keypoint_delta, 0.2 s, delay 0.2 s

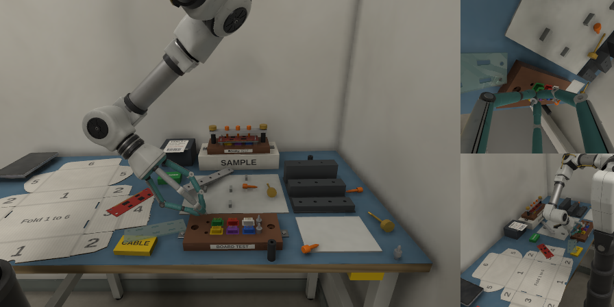R -87 376 519, 68 72 -14, 73 -69 3, 8, tips 0 -10 199, 6 2 198, -13 8 199. Base. Camera 435, -2 41 91, 100 4 0

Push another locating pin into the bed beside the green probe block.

R512492506487504484477522496t500505498i499499500m505494498
